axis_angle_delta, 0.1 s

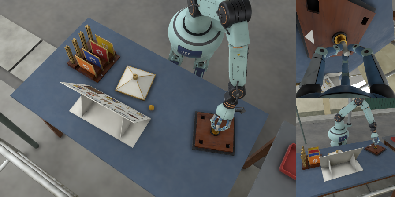R 486 255 93, 41 -4 -91, 91 -9 41, 15, tips 0 -16 147, 12 8 148, -15 7 148. Base. Camera 1073 67 1404, -43 -14 -89, -31 95 0

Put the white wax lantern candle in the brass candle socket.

position: 0.0 0.0 0.0; gripper: 1.5; thumb: 0.0 0.0 0.0; index: 0.2 0.1 0.1; middle: 0.1 0.1 0.0
base: 0.0 0.0 0.0
